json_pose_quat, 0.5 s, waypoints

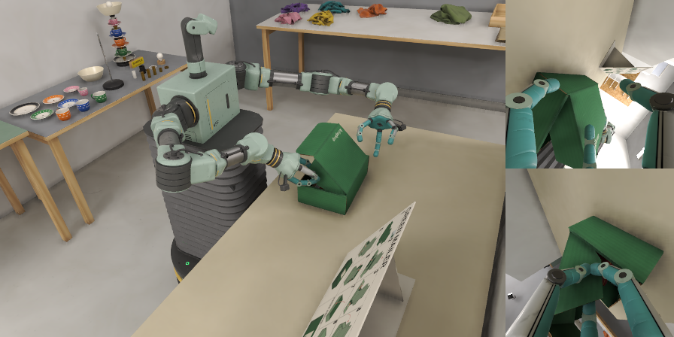R 538 -123 118, 66 45 -61, -75 45 -48, 2, tips 0 -5 146, 6 5 146, -13 6 149. L 666 138 125, 11 -90 -42, 86 -13 50, 100, tips 0 58 146, 51 -29 147, -50 -29 146. Base. Camera 900 -1060 878, -44 69 -58, 87 49 -8
{"right": {"position": [0.538, -0.123, 0.118], "rotation": [0.443, -0.522, 0.729, -0.009], "gripper": 0.002, "thumb": [0.000, -0.005, 0.146], "index": [0.006, 0.005, 0.146], "middle": [-0.013, 0.006, 0.149]}, "left": {"position": [0.666, 0.138, 0.125], "rotation": [0.489, 0.717, 0.444, -0.224], "gripper": 0.100, "thumb": [0.000, 0.058, 0.146], "index": [0.051, -0.029, 0.147], "middle": [-0.050, -0.029, 0.146]}, "base": [0.000, 0.000, 0.000]}

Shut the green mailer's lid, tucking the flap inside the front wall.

{"right": {"position": [0.540, -0.124, 0.117], "rotation": [0.442, -0.523, 0.729, -0.010], "gripper": 0.000, "thumb": [0.000, 0.000, 0.143], "index": [0.000, 0.000, 0.143], "middle": [-0.001, 0.000, 0.143]}, "left": {"position": [0.664, 0.081, 0.116], "rotation": [0.488, 0.718, 0.443, -0.223], "index": [0.051, -0.030, 0.147]}}
